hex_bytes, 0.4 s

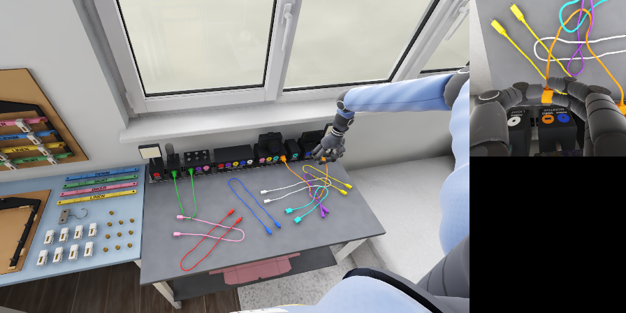R 487 881 758, -4 99 -11, -99 -6 -12, 8, tips 0 -19 158, 15 7 160, -15 17 160. Base. Head -16 49. Camera 960, 3 75 66, 100 -3 0

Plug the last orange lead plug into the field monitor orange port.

6AD8128BF802808785FFF800800800800800800800800800800800800800800
